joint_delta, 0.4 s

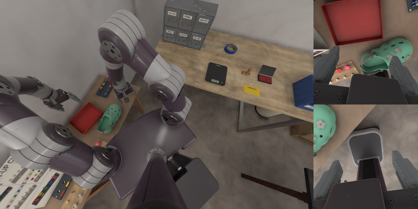R joints -26 22 17 119 0 21 26, 347 -46 236, 0 0 -100, 0 -100 0, 94. L joints 11 39 3 96 0 42 -11, 493 275 268, 0 0 -100, 0 -100 0, 94. Torso joints 809. Base. Head -35 69. Camera -12 -30 878, 29 -21 -93, -58 -82 0

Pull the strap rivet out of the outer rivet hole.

R499501500500500500501500 L500501500499500500500500 B510477566
